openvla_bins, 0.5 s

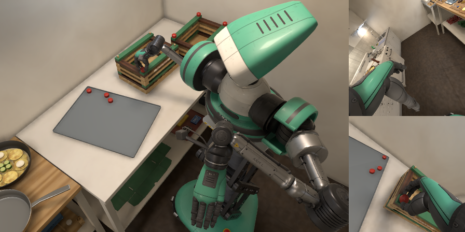R -165 -253 1584, 3 63 77, -79 -46 40, 20, tips 16 30 124, 24 65 125, 5 65 125, -10 40 59, -21 40 54. L 76 239 828, 4 64 77, 33 -73 59, 96, tips 15 12 123, 21 -106 124, 4 -106 125, -13 -107 122, -28 -104 102. Base. Camera 1244, -3 -63 -77

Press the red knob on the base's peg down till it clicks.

128 133 134 128 128 128 10 127 125 129 129 131 129 128 130 129 128 129 126 128 129 127 128 128 128 128 128 128 255 128 128 128 128 128 128 128 128 128 128 128 128 128 128 128 128 128 128
